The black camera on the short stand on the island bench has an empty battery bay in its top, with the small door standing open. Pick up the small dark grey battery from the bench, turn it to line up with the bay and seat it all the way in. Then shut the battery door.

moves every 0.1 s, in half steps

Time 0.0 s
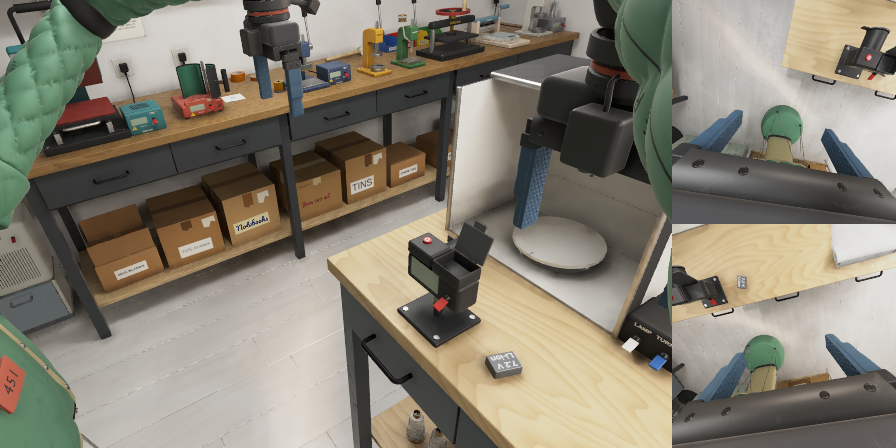C533 R542554318500600500551500414110e489527206 L470556431500600500551500414110e365520499

R496496501 L496498501500500500470
R496496501 L503500496500498500500
L516504486500494500500
L537512471500488500500
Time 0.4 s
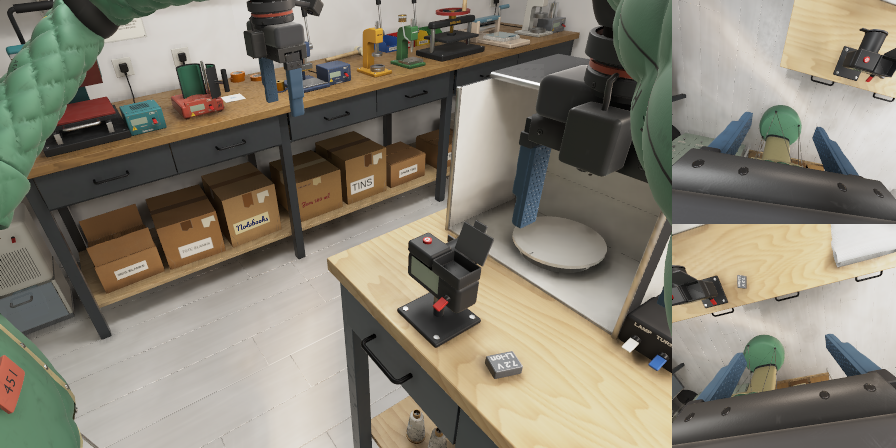C533 R542554318500600500551500414110e489527206 L473557430500600500553500415080e367520498

R498498500 L555522454500480500500
L569530441500476500500e585484460
L574532436500474498500e590484453
L574534434500472498500e592488451
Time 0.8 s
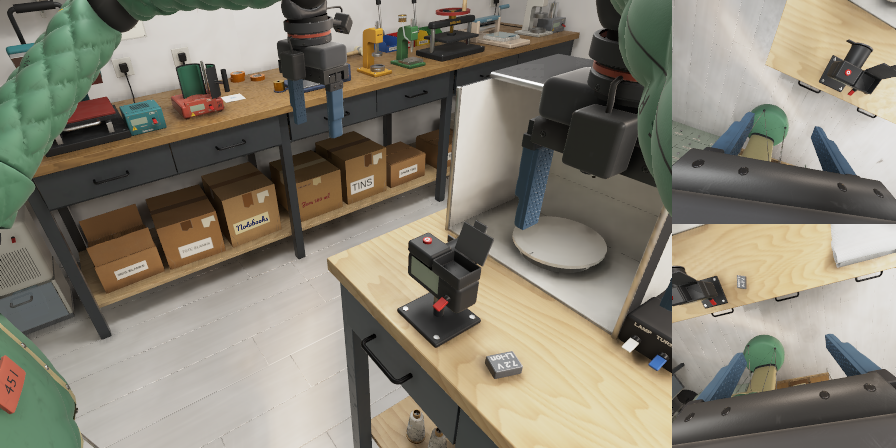C533 R542554318500600500551500414110e489527206 L485563419499600500565501424080e381516491

L572538436500472498500e594496449
L574540434500472498500e595498445
L572542434498472498500e593502443
L572544434498472498500e592506441
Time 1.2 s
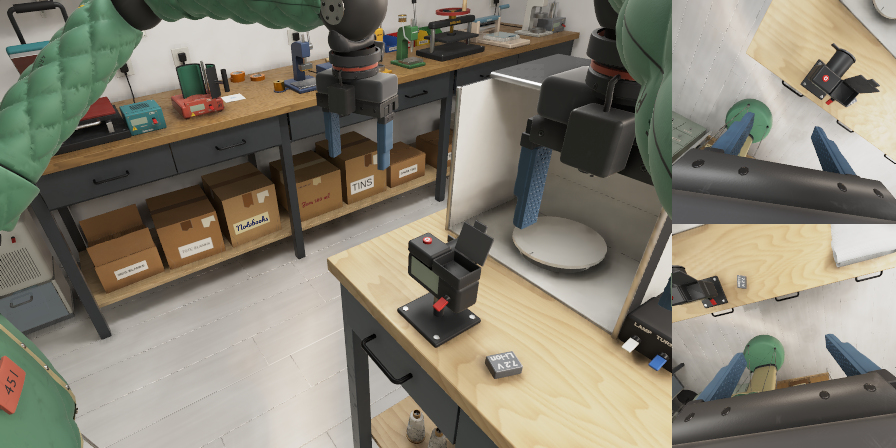C533 R542554318500600500551500414110e489527206 L503573403499600500581500441080e398514479

L570546435500474498500e590510440
L568548437500474498500e590516438
L568550439500472498500e588518438
L568554439498472498500e586524436
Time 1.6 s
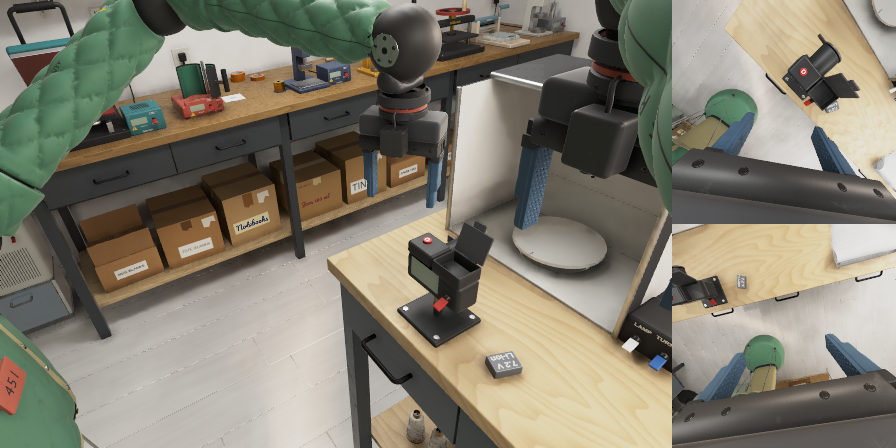C533 R542554318500600500551500414110e489527206 L518583390500600501591501458080e414515467

L566556439498472498500e587528434
L565560443500474500500e583534433
L565562443500472498500e583536431
L564566447500472498500e579542433
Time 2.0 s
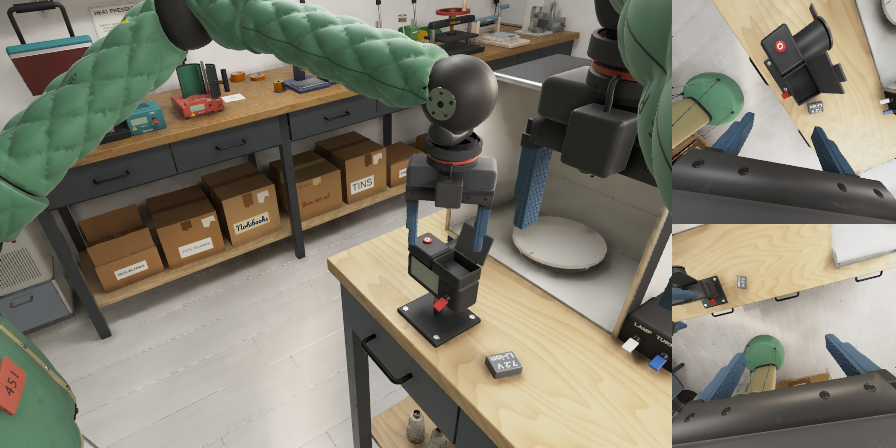C533 R542554318500600500551500414110e489527206 L531596378499600500597501476080e429520454

L562568452498472498500e574546436
L559574456498474498500e572552436
L558580460500474498500
L555582468500472498500
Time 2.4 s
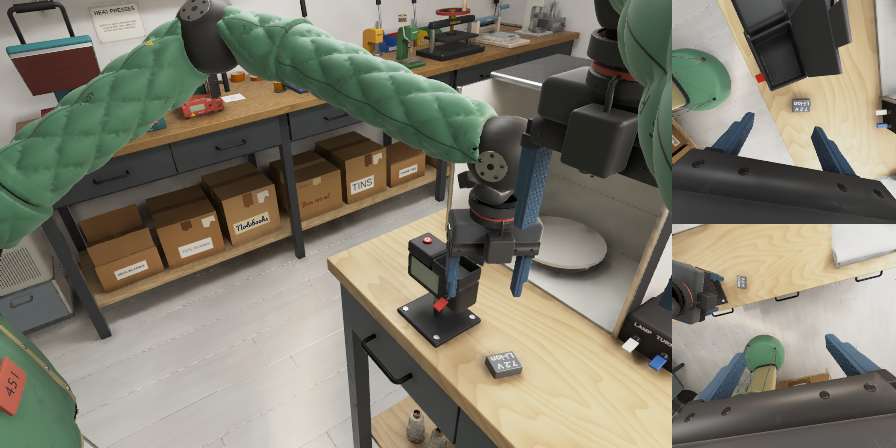C533 R542554318500600500551500414110e489527206 L543610370500600500600500493080e441527442

L552586475500472498500
L542584486500476498500e553564455
L535580495500478498500e546560460
L524560503500482498500e534552473
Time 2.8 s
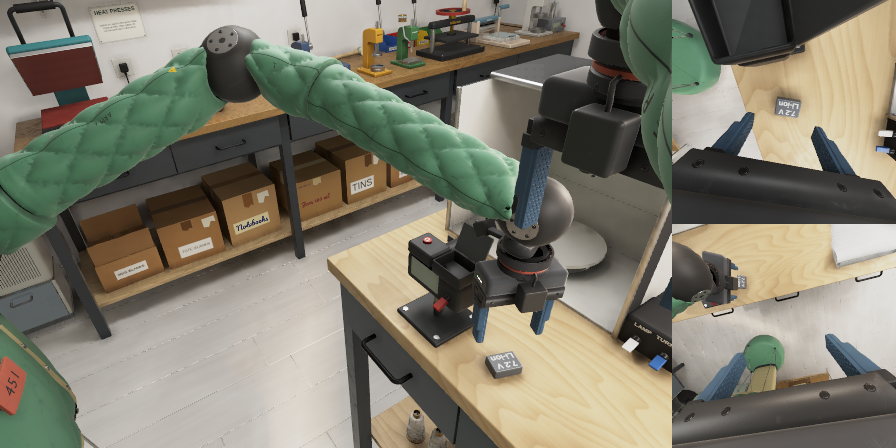C533 R542554318500600500551500414110e489527206 L553628366500600500599500511080e450538434

L511538506500488498500e525542481
L504518503498494500500e516530486
Le514522488
hold
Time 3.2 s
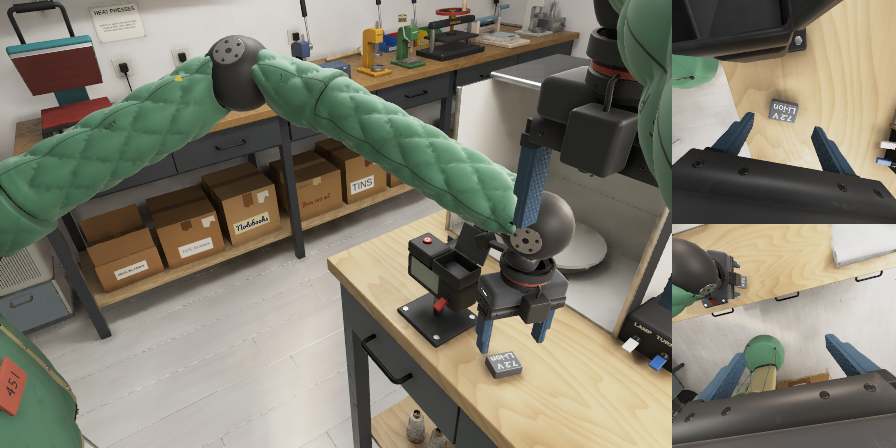C533 R542554318500600500551500414110e489527206 L555634366500600500599501517080e452541432

hold
hold
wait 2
L493494503
L493492503
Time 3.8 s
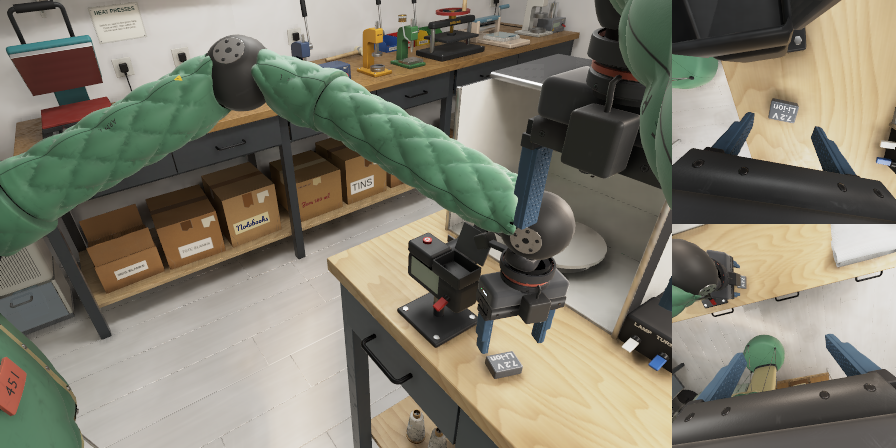C533 R542554318500600500551500414110e489527206 L555634366500600500599500517080e452541433

hold
hold
hold
L498508502500500498492
L496520501
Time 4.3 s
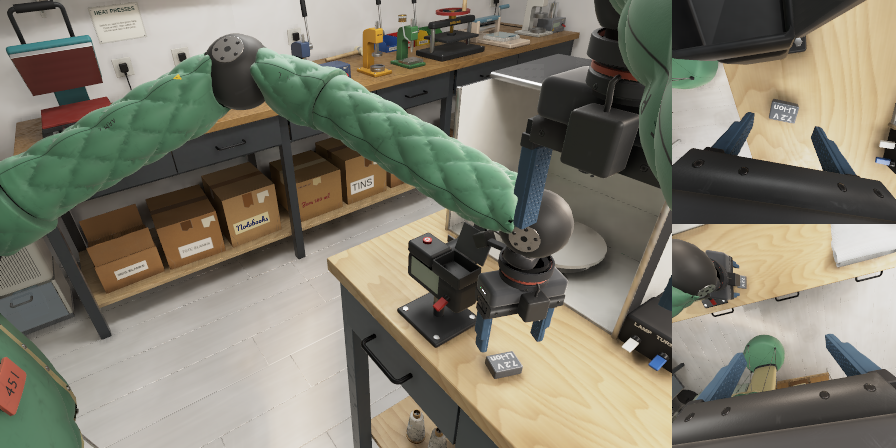C533 R542554318500600500551500414110e489527206 L555634366500600500599500517080e452541433

L496534501502498500500
L496540501
L496540499
L496530499
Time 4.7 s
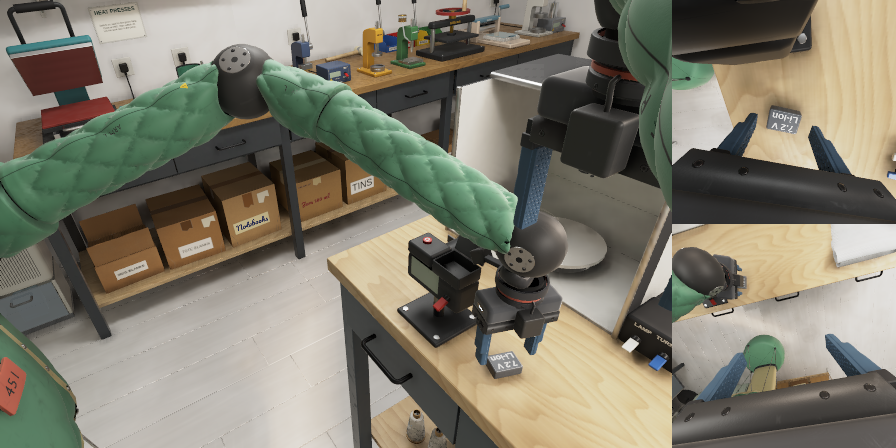C533 R542554318500600500551500414110e489527206 L554642367500600501598500518072e453545433

L498518500
L498510502
hold
hold
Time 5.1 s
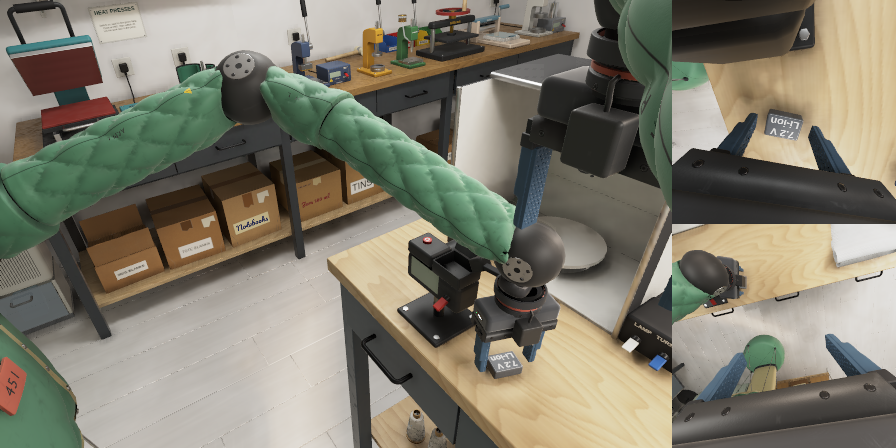C533 R542554318500600500551500414110e489527206 L554646367500600501598500518072e454547433

L496496499500500500469
hold
hold
hold
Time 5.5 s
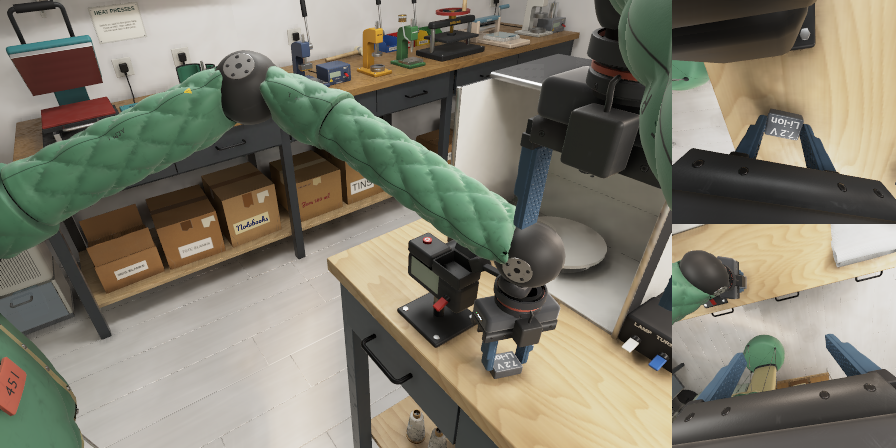C533 R542554318500600500551500414110e489527206 L554646367500600501598500518047e454547433

hold
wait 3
L498488502500504498500
L498476502500512498500e505506491
L496456501500522500500e503502494
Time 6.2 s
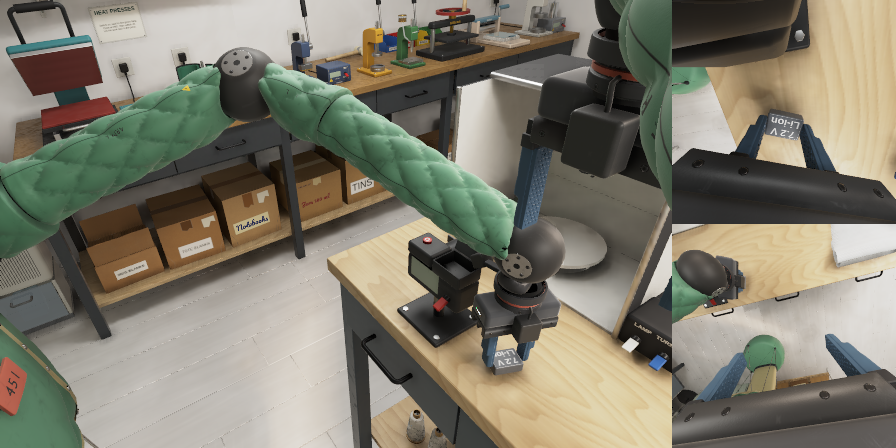C533 R542554318500600500551500414110e489527206 L554643367500600501599499512047e454546433

L496440501500530500500e500498498
L493428503498534500500e500494500
L493426503500536500500e498494500
L491426505500538500500e498494502
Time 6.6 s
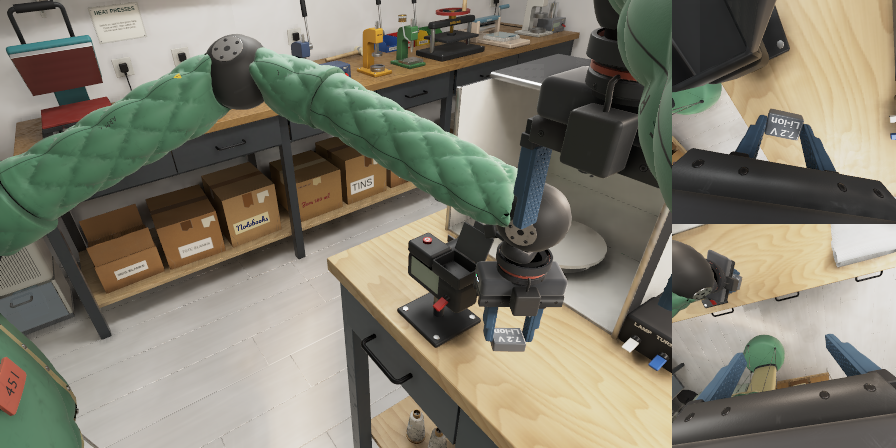C533 R542554318500600500551500414110e489527206 L554629367501600501599500488047e451541435

L491426507500538500500e498494502
L487426508500538500500e495494503
L485428508500538500500e495494503
L482430510500538500500e495496507
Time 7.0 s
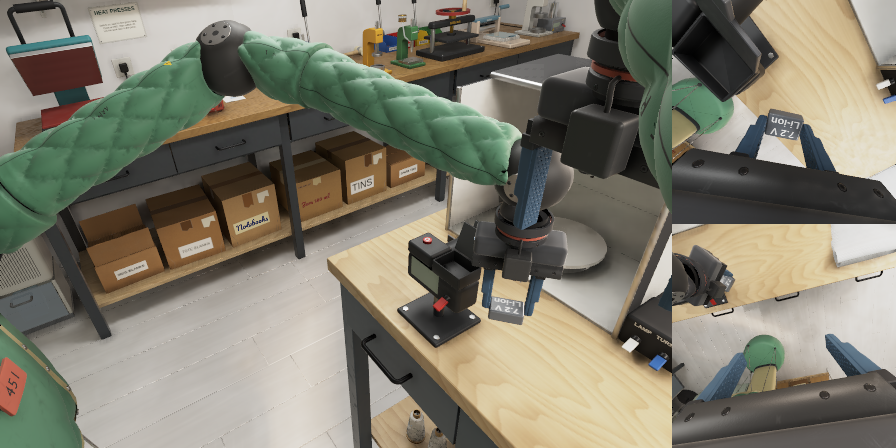C533 R542554318500600500551500414110e489527206 L552615369501600500592499462047e447536438

L480430513500538502500e495494507
L477432517500538500500e490492513
L473434520500538500500e487492516
L466442525500538500500e484496524
